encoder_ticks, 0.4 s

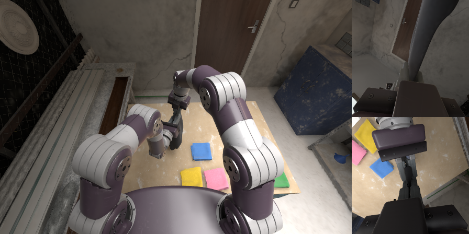R joints -20 33 22 71 6 50 -140, 519 -6 1200, 4 10 -99, 41 91 11, 8. L joints -22 35 61 84 -2 -90 -168, 525 -7 1165, 91 -41 0, 40 89 -20, 11. Torso joints 933. Base. Head 0 52. Camera 19 0 1802, 62 0 -79, 0 -100 0
1823,2419,2302,2856,2116,2614,460,8,1796,2446,2739,3007,2027,1020,134,11,933,0,0,2048,2048,2639

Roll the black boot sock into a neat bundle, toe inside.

1824,2419,2301,2856,2112,2620,460,7,1799,2447,2739,3007,2026,1021,135,6,933,0,0,2048,2047,2639
